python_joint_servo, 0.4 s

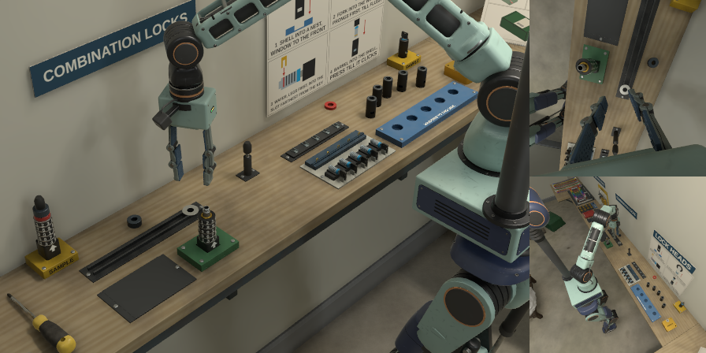R joints -27 47 26 78 -21 61 -63, 461 397 130, -1 -1 -100, 87 50 -1, 48. Torso joints 417. Base. Camera -614 1270 1154, 57 -56 -60, -71 -71 0
arm.servo_j([-0.467, 0.812, 0.452, 1.368, -0.374, 1.056, -1.106])
arm.gripper.move(0.048)
torso.move(0.417)
base.move(0.000, 0.000, 0.000)

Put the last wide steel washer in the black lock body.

arm.servo_j([-0.496, 0.870, 0.365, 1.329, -0.332, 1.010, -0.851])
